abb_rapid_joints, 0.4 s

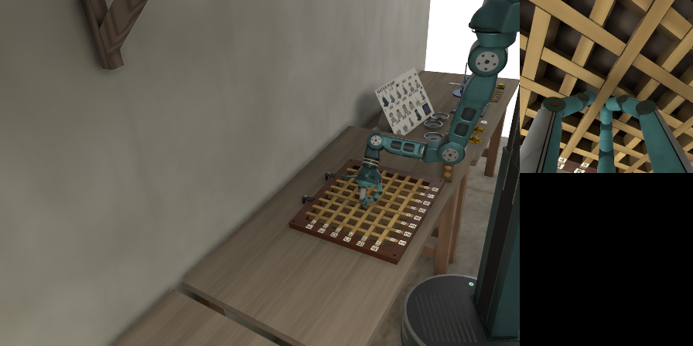R joints 20 5 91 40 -89 101, 428 -51 33, 1 0 -100, -49 -87 -1, 12, tips 0 -27 153, 7 4 148, -7 4 149. Torso joints 810. Base. Camera 584 1371 1072, 16 -84 -52, -99 -11 -12
MoveAbsJ [20.0,5.5,91.1,39.7,-88.7,101.5], vmax, fine, tool0;
g_MoveTo 12.4;
Set_thumb [0.0,-26.9,153.0];
Set_index [7.3,4.2,147.5];
Set_middle [-7.1,4.1,148.5];
Set_torso [810.1];
Set_base [0.0,0.0,0.0];

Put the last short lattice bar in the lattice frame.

MoveAbsJ [20.0,5.7,94.4,37.4,-92.1,103.7], vmax, fine, tool0;
g_MoveTo 23.3;
Set_thumb [0.0,-29.0,152.1];
Set_index [15.0,8.6,149.0];
Set_middle [-15.3,9.0,149.5];
Set_base [-0.2,0.0,0.0];
